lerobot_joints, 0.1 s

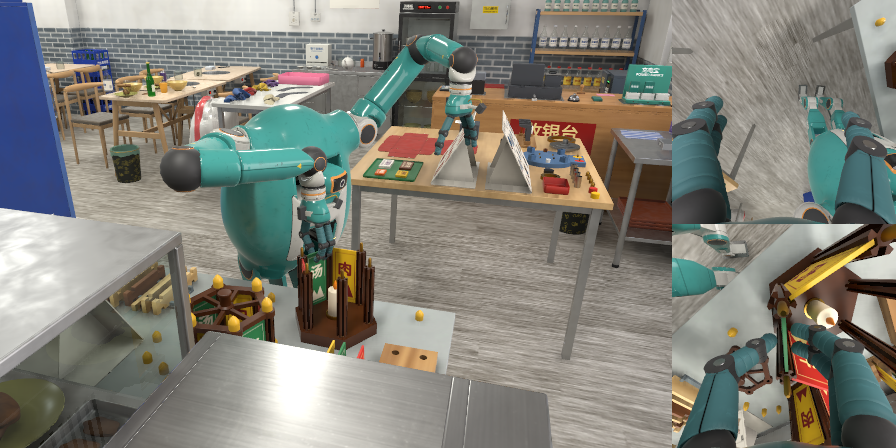R joints 93 70 -74 137 93 -84 87, 322 -164 173, 5 0 -100, 100 2 5, 15, tips 0 -16 146, 12 16 146, -12 16 146. L joints 5 136 21 109 -43 86 -60, 340 328 370, 0 0 -100, 0 -100 0, 126, tips 0 75 145, 12 -74 147, -12 -74 147. Torso joints 474. Base. Camera 1261 -884 756, -71 59 -39, 64 77 0
{"right_j1.pos": 93.3, "right_j2.pos": 69.8, "right_j3.pos": -73.5, "right_j4.pos": 137.1, "right_j5.pos": 93.2, "right_j6.pos": -83.6, "right_j7.pos": 86.8, "right_grip.pos": 12, "right_thumb_x.pos": 0.0, "right_thumb_y.pos": -16.5, "right_thumb_z.pos": 145.5, "right_index_x.pos": 11.5, "right_index_y.pos": 15.5, "right_index_z.pos": 146.4, "right_middle_x.pos": -11.5, "right_middle_y.pos": 15.6, "right_middle_z.pos": 146.1, "left_j1.pos": 5.3, "left_j2.pos": 136.4, "left_j3.pos": 21.0, "left_j4.pos": 108.7, "left_j5.pos": -42.8, "left_j6.pos": 85.6, "left_j7.pos": -60.5, "left_grip.pos": 100, "left_thumb_x.pos": 0.0, "left_thumb_y.pos": 75.1, "left_thumb_z.pos": 145.4, "left_index_x.pos": 11.5, "left_index_y.pos": -74.1, "left_index_z.pos": 146.5, "left_middle_x.pos": -11.5, "left_middle_y.pos": -74.1, "left_middle_z.pos": 146.5, "t1.pos": 474.2, "forward.pos": 0.0, "left.pos": 0.0, "turn_left.pos": 0.0}

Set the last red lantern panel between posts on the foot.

{"right_j1.pos": 94.6, "right_j2.pos": 70.3, "right_j3.pos": -72.4, "right_j4.pos": 137.0, "right_j5.pos": 95.4, "right_j6.pos": -84.4, "right_j7.pos": 86.5, "right_grip.pos": 12, "right_thumb_x.pos": 0.0, "right_thumb_y.pos": -16.5, "right_thumb_z.pos": 145.2, "right_index_x.pos": 11.5, "right_index_y.pos": 16.0, "right_index_z.pos": 146.2, "right_middle_x.pos": -11.5, "right_middle_y.pos": 16.1, "right_middle_z.pos": 146.2, "left_j1.pos": 5.3, "left_j2.pos": 136.4, "left_j3.pos": 21.0, "left_j4.pos": 108.7, "left_j5.pos": -42.8, "left_j6.pos": 85.6, "left_j7.pos": -60.5, "left_grip.pos": 100, "left_thumb_x.pos": 0.0, "left_thumb_y.pos": 75.1, "left_thumb_z.pos": 145.4, "left_index_x.pos": 11.5, "left_index_y.pos": -74.1, "left_index_z.pos": 146.5, "left_middle_x.pos": -11.5, "left_middle_y.pos": -74.1, "left_middle_z.pos": 146.5, "t1.pos": 474.2, "forward.pos": 0.0, "left.pos": 0.0, "turn_left.pos": 0.0}
